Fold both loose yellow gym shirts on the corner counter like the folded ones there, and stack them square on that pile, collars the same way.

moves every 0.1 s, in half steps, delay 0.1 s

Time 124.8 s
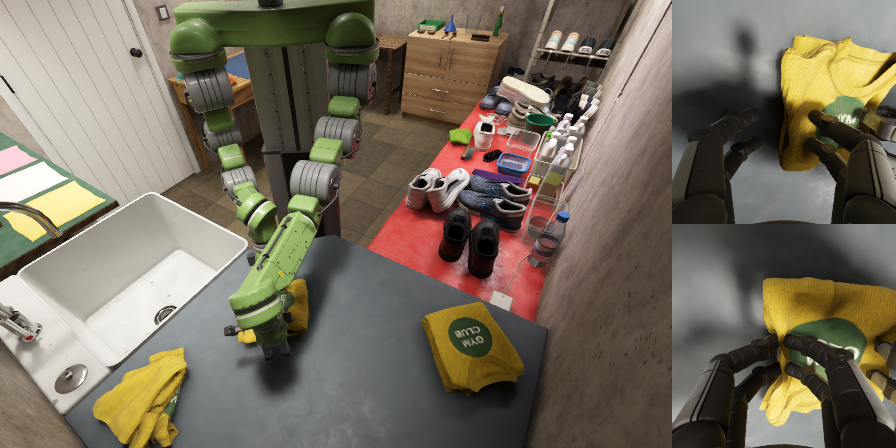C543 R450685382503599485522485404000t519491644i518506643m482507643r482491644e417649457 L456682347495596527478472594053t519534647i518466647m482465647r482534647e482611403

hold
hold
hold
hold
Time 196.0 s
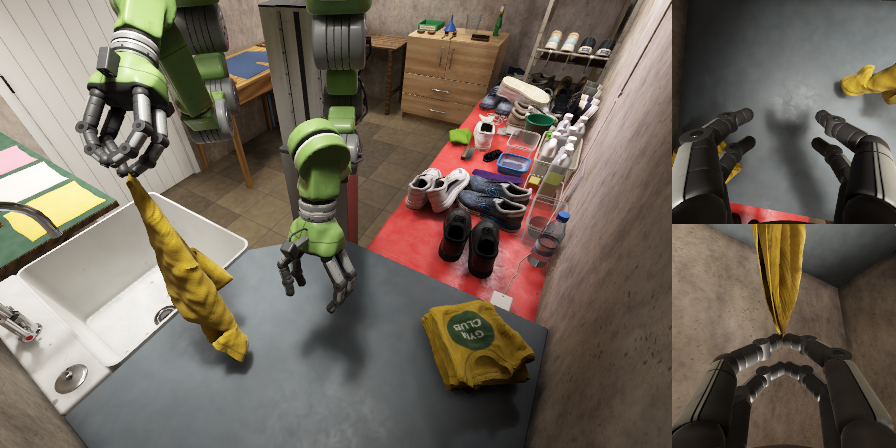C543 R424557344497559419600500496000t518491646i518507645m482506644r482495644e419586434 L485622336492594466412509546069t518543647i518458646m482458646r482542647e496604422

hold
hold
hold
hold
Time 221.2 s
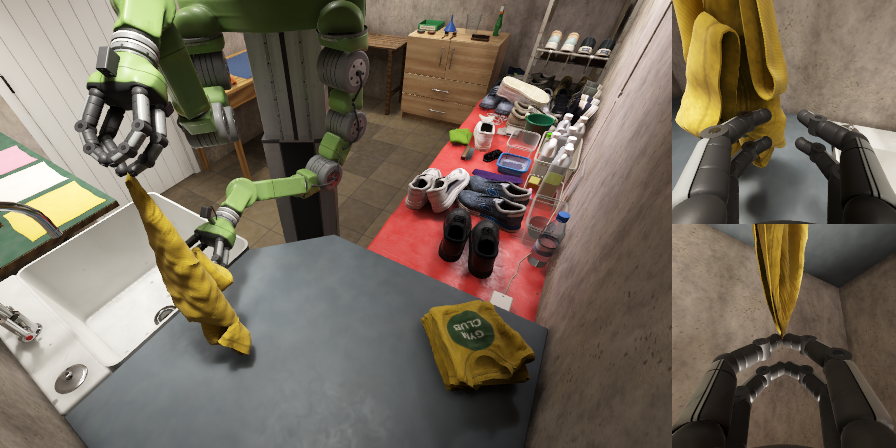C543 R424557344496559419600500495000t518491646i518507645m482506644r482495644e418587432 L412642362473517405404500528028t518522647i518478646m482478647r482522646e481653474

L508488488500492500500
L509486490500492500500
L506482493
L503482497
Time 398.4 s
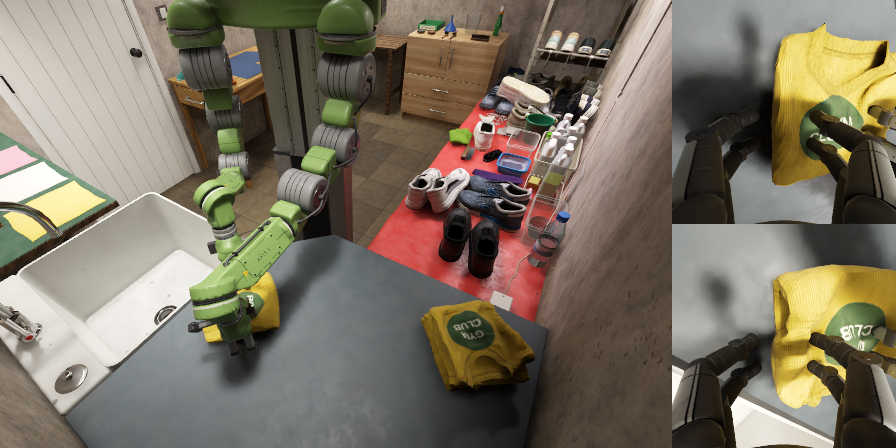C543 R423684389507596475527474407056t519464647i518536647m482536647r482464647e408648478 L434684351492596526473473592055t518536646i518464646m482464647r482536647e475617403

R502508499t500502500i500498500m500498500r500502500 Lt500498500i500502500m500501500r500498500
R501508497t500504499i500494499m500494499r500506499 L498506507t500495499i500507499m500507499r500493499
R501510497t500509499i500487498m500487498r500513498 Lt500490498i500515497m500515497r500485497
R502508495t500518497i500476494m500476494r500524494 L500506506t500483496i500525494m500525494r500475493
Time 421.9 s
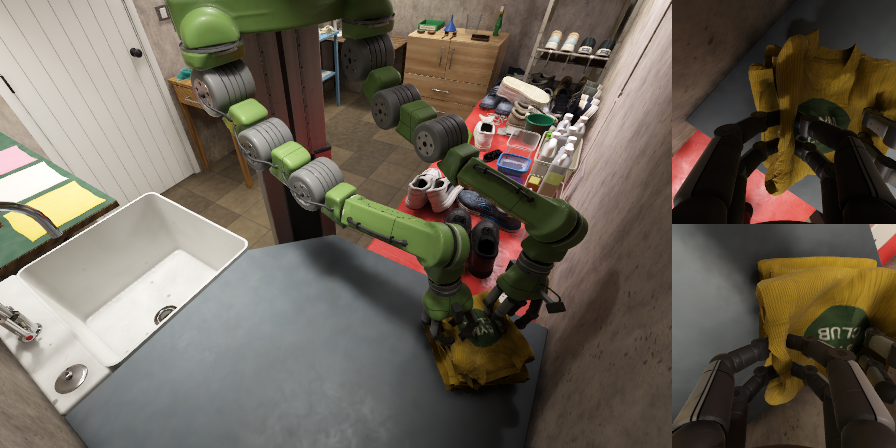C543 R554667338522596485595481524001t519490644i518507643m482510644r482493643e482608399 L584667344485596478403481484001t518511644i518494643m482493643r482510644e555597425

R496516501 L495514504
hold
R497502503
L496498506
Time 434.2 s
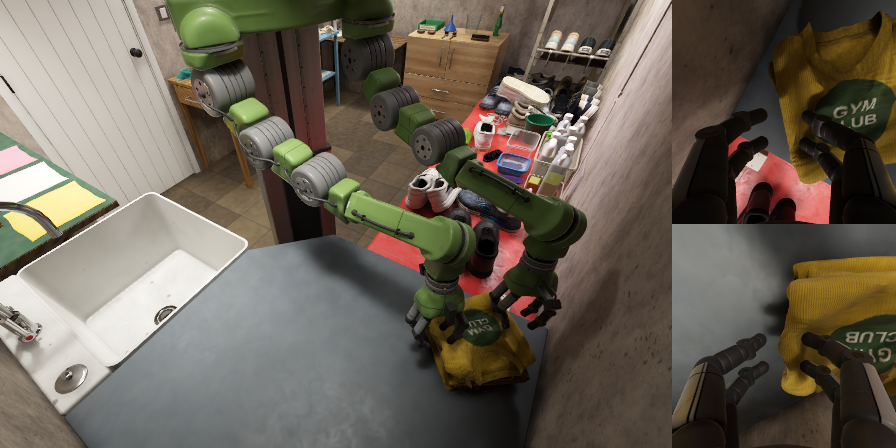C543 R546666337504598481598500520040t519472647i518528647m482527647r482473647e484606400 L593666347499598481400500506038t518527647i518473647m482473647r482527647e554600427

R494480511 L496478512500504500500m500499500r500501500e498506505
R493474516t500499500m500501500r500499500 L494474517t500501500i500499500m500499500r500501500e502510506
R492468518e501496502 L495468519500502500500e498504507
R492464518t500499500i500501501m500502500r500499500 L493464522500504500500t500501500i500498500m500499500r500501500
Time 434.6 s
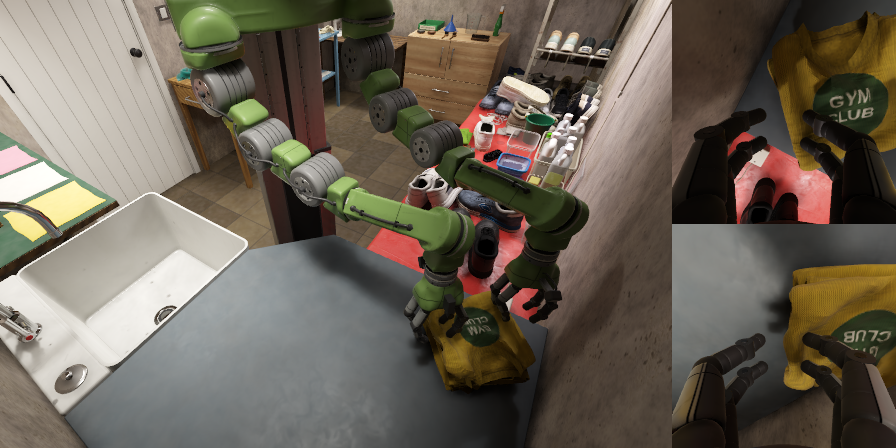C543 R545662339504598481598500520041t519472647i518529646m482528647r482472647e483607401 L593662349498598481400500508040t518528647i518472647m482472647r482528647e554603428

R491462521r500499500 L493460522t500501500i500499500m500499500r500501500
R492456523t500499500i500501500r500499500 L493456522502502499500t500501500i500499500m500498500r500501500
R494452524r500499500 L494452524502502499500t500501500m500499500r500501500
R493456522 L494454524500502500500
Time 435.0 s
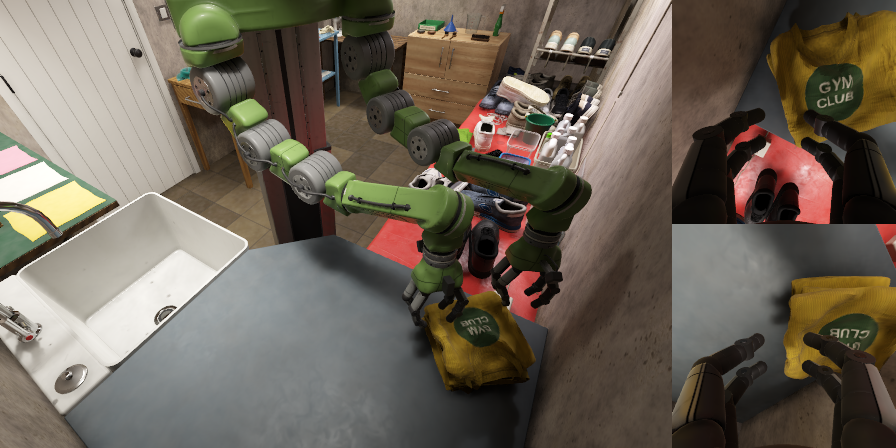C543 R544653344504598481598499520043t519471647i518530647m482530647r482471647e482607404 L592653354499598481401500510042t518529647i518471647m482470647r482529647e553603431

R495470515 L493472516
R496488506 L496490506
hold
hold
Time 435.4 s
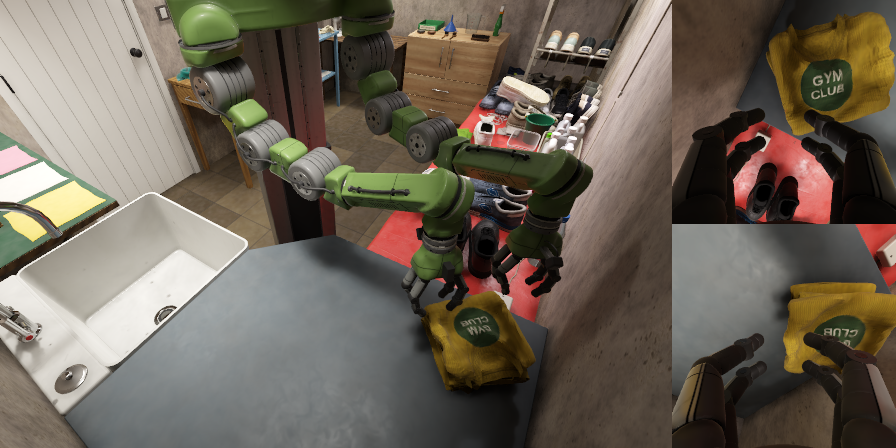C543 R543648346504598481598500520043t519470647i518530646m482530647r482470647e482606405 L592649356498598480401500511043t518530647i518471647m482470647r482530647e552603433

hold
hold
R490498508t500497500i500503500m500503500r500497500 L492496507t500503500i500497500m500497500r500503500
R484498513i500502500 L488494513
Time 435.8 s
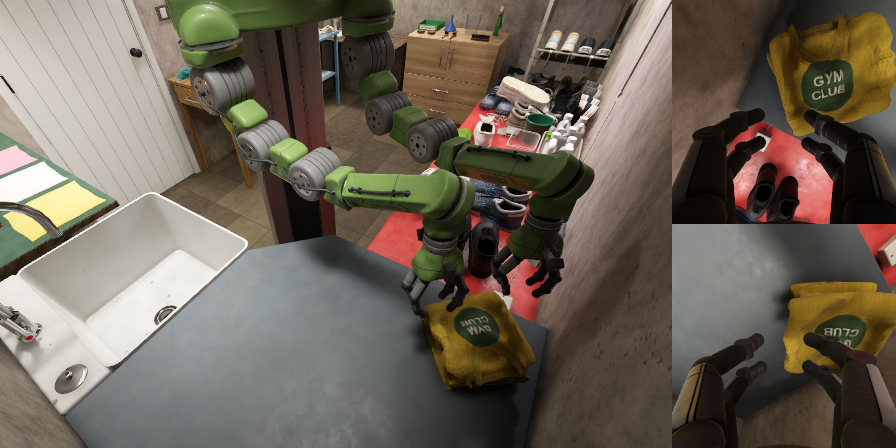C543 R543649346504598482598500520045t519470647i518530646m482530647r482470647e482606405 L591649356498598481401500511044t518530647i518470647m482470647r482530647e552603433

R479498517t500495500i500505500m500505500r500495500 L484494515502498499500t500505500i500495500m500495500r500505500
R479498517t500498500i500502500m500502500r500498500 L484494515t500502500i500497500m500498500r500502500
R477498518t500495500i500506500m500506500r500494500 L485494517503498501500t500505500i500494500m500494500r500506500
R475500518t500498500i500503500m500503500r500497500 L483494517503496501500t500502500i500497500m500497500r500503500
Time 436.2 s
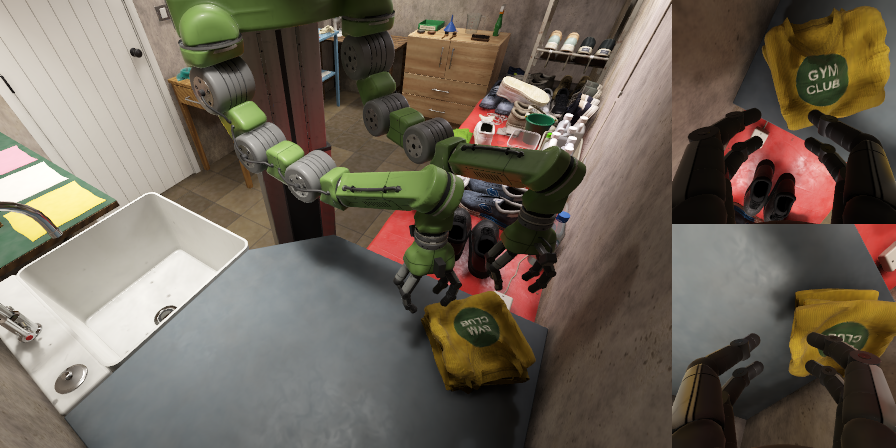C543 R539648350504598481598500520053t519465647i518534646m482534647r482466647e478610408 L589648359498598482400500509053t518535647i518465647m482466647r482534647e551604435

R474500521t500494500i500507500m500506500r500494500 L482496520t500506500i500494500m500494500r500506500
R475500523t500498500i500502500m500502500r500498500 L482494520500498500500t500502500i500498500m500498500r500502500
R473498523t500493500i500506500m500507500r500493500 L480494521502496499500t500506500i500494500m500493500r500507500
R471498524t500498500i500502500m500503500r500497500 L480494521t500502500i500497500m500497500r500503500
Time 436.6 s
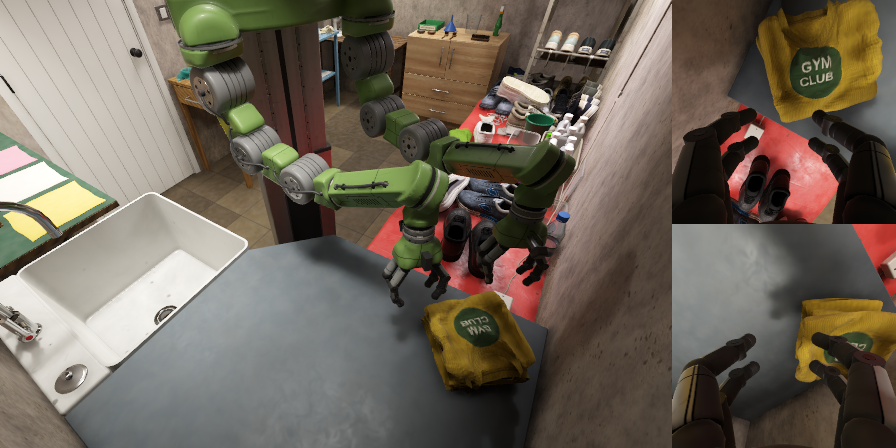C543 R535649354504598481598499520062t519461647i518539646m482539647r482461647e475613411 L586647363499598482400500507062t518539647i518461647m482461647r482539647e549606438

R469500525t500493500i500507500m500507500r500493500 L479494523503496501500t500507500i500493500m500493500r500507500
R469500525t500498500i500503500m500503500r500497500 L479494523503496501500t500502500i500497500m500498500r500502500
R469500525t500493500i500507500m500507500r500493500 L479494523502496499500t500507500i500493500m500493500r500507500
R469498525t500497500i500503500m500503500r500497500 L479492523502496499500t500503500i500497500m500497500r500503500
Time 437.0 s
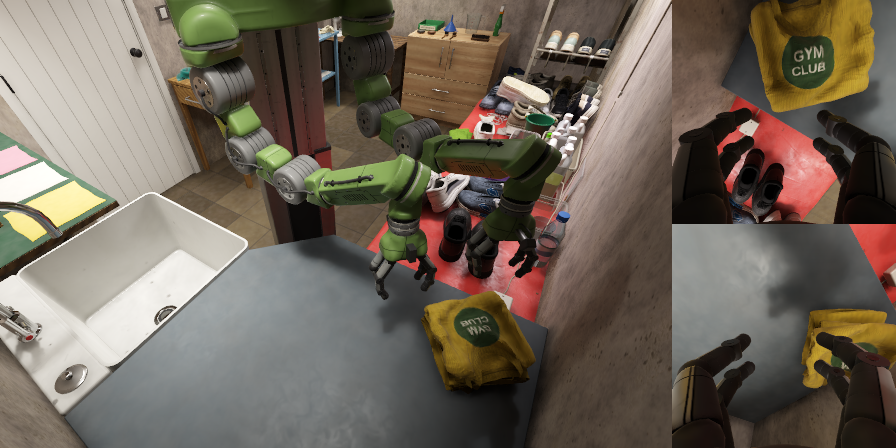C543 R528649359505598481598499520074t519454647i518545646m482545647r482455647e469617416 L581646368499599484400500504074t518545647i518455647m482455647r482545647e545608442

R468498528t500493500i500507500m500507500r500493500 L480492525503496501500t500507500i500493500m500493500r500507500
R468500528t500498500i500503500m500503500r500497500 L480494525503496501500t500502500i500497500m500497500r500503500
R468500528t500494500i500507500m500507500r500493500 L477494524502496499500t500506500i500493500m500493500r500507500
R467500526t500498500i500502500m500502500r500498500 L477494524502496499500t500502500i500498500m500498500r500502500
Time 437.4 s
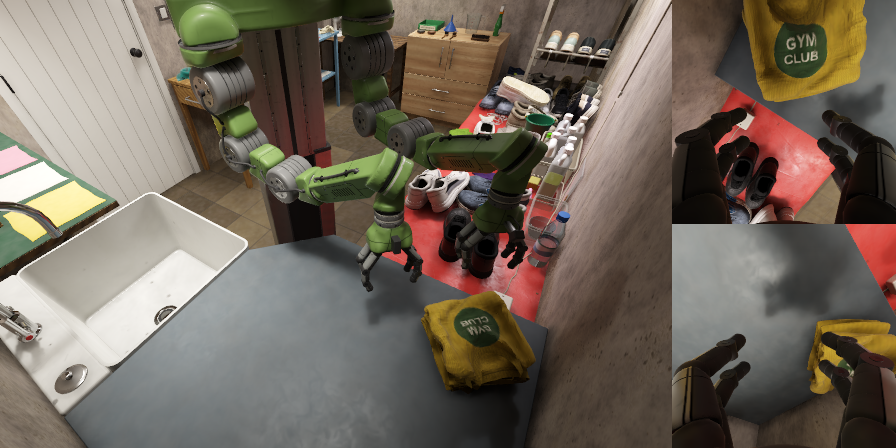C543 R522649364505598481598499520084t519449647i518550647m482550647r482450647e465619419 L578645373500599485400500501084t518550647i518450647m482450647r482550647e543609445

R467498526t500494500i500507500m500506500r500494500 L479494523503496501500t500506500i500494500m500494500r500506500
R467500526t500499500i500502500m500501500r500499500 L479494523503496501500t500501500i500499500m500498500r500502500
R469500525t500494500i500506500m500506500r500494500 L479494523503496501500t500506500i500494500m500494500r500507500e490506513
R470500527501498502500t500498500i500501500m500502500r500498500 L481494522502496499500t500502500i500498500m500498500r500502500
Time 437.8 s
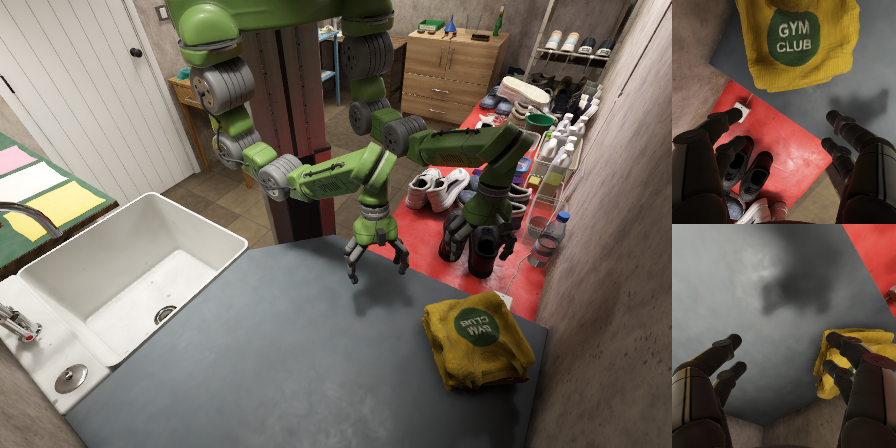C543 R514649370505598481598499520096t519444647i518556647m482556647r482444647e457622425 L573644378500599486400500497095t518556647i518445647m482444647r482556647e539610450

R471498524t500494500i500506500m500507500r500493500 L481492522502496499500t500507500i500493500m500494500r500506500
R473500523500500500500t500499500i500502500m500502500r500498500 L481492522t500502500i500498500m500498500r500502500
R473500523t500494500i500507500m500506500r500494500 L483494522503498501500t500506499i500493499m500493499r500507499
R473500523t500498499i500502499m500502499r500498499 L482496520503496501500t500501499i500498499m500498499r500502499
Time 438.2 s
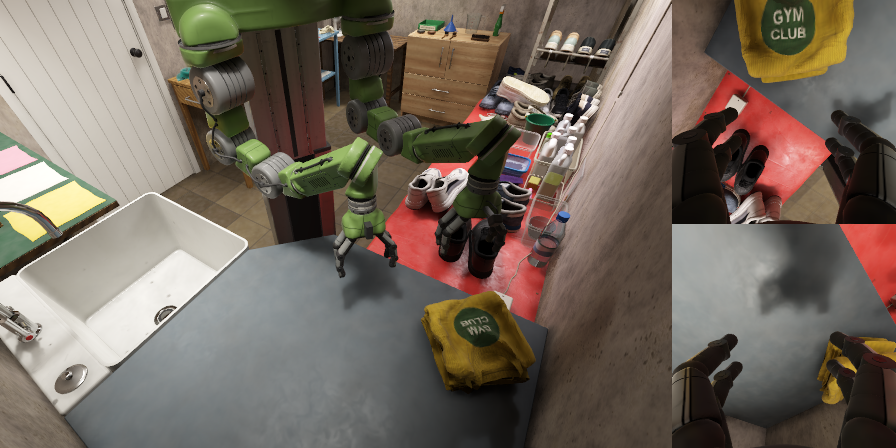C543 R508649375505598481598499521105t519439647i518561647m482561647r482439647e452623430 L569643383501599487400500495106t518561647i518439647m482439647r482561647e536610454

R474500521t500493499i500507499m500507499r500493499 L484496519t500506500i500493500m500493500r500507500
R478500519t500498500i500502500m500502500r500498500 L483494517502498499500t500501500i500499500m500499500r500501500
R479498517t500494500i500507500m500507500r500493500 L485494517502496499500t500506500i500495500m500494500r500505500
R479500517t500499500i500501500m500501500r500499500 L487496516t500501500i500499500m500499500r500501500
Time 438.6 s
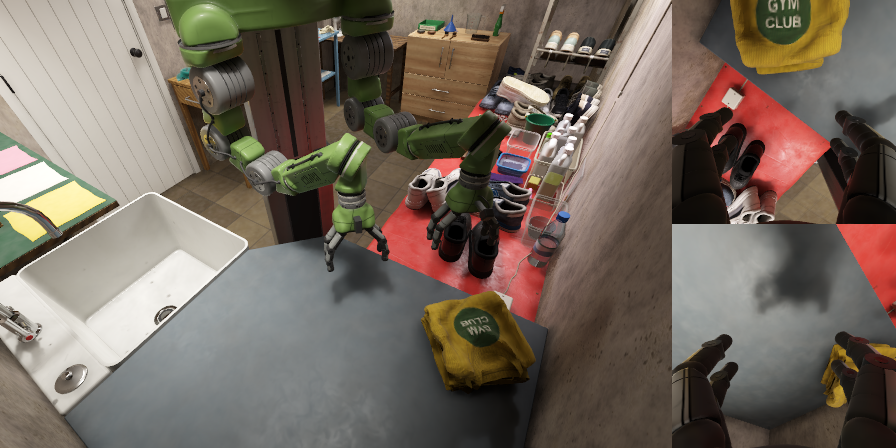C543 R504649379505598481598500521117t519433647i518567646m482567647r482433647e447623433 L566642386501599488400500492115t518566647i518434647m482434647r482566647e533609457

R482500515t500495500i500505500m500505500r500495500 L489498515503498501500t500507500i500493500m500493500r500507500
R486500514t500494500i500506500m500506500r500494500 L490496513t500506500i500493500m500494500r500507500
R490498508 L492498507i500495500r500505500
Rm500502500r500498500
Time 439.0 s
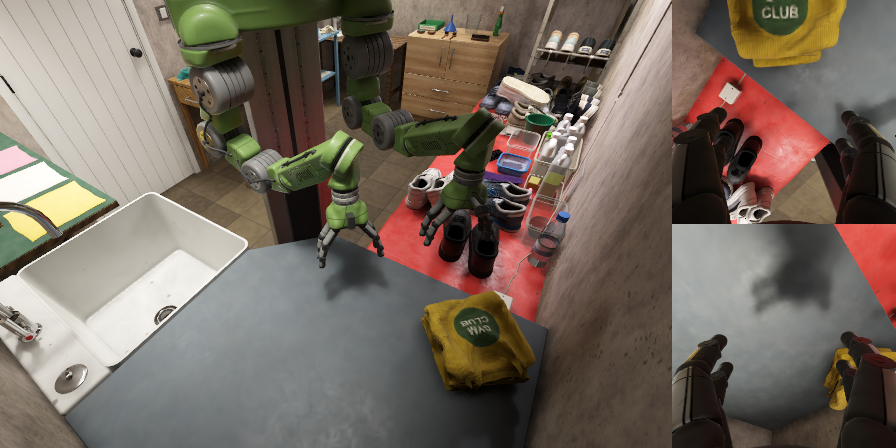C543 R501649382504598481598500521126t519427647i518573646m482573647r482427647e445624435 L564641388501599489400500491126t518573646i518426647m482427647r482574646e532609459

hold
hold
hold
hold
R499500503 L501498502
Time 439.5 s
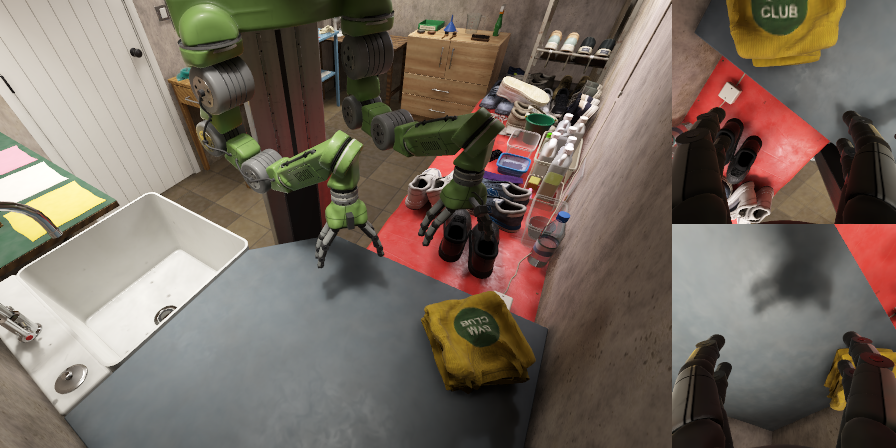C543 R501649382504598481598500521126t519426647i518574646m482574647r482426647e444624436 L564641388501599490400500491126t518574646i518426647m482426647r482574646e532609459

hold
hold
hold
hold
hold
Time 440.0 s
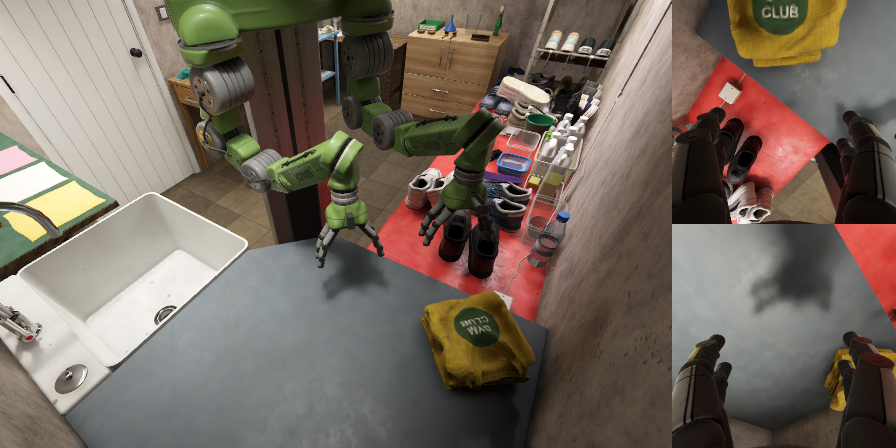C543 R501649382504598481598500521126t519426647i518574646m482574647r482426647e444624436 L565641388501599490400500491126t518574646i518426647m482426647r482574646e532609459

hold
hold
hold
hold
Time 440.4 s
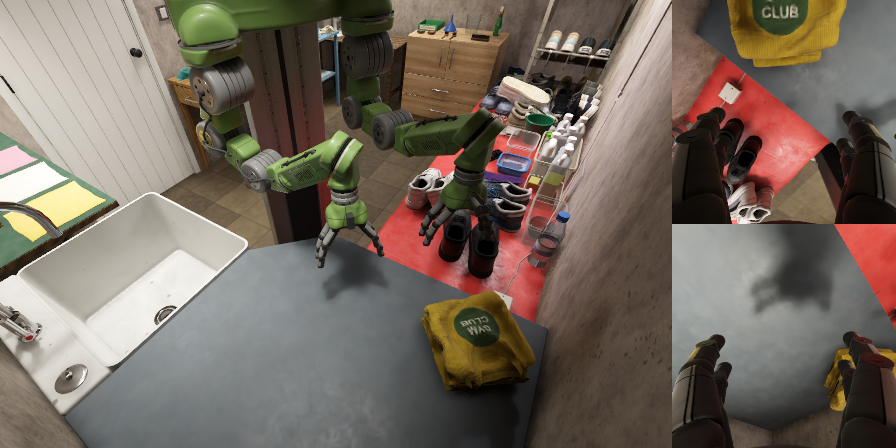C543 R501649382504598481598500521126t519426647i518574646m482574647r482426647e444624436 L564641388501599490400500491126t518574646i518426647m482426647r482574646e532609459

done
